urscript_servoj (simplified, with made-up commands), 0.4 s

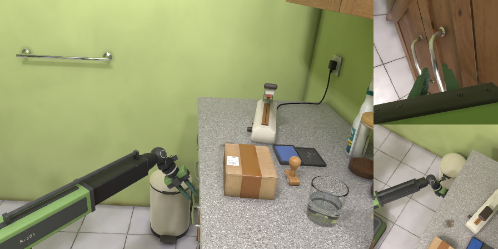R joints -53 251 -32 -69 -31, 670 614 44, 61 0 -79, 79 0 61, 30. Torso joints 220. Camera 639 -584 940, -1 91 -41, 100 2 4
servoj([-0.9243, 0.251, -0.5518, -1.1972, -0.5385])
rq_move(185)
set_torso([0.220])

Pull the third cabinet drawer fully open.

servoj([-0.9013, 0.263, -0.4757, -1.2203, -0.5806])
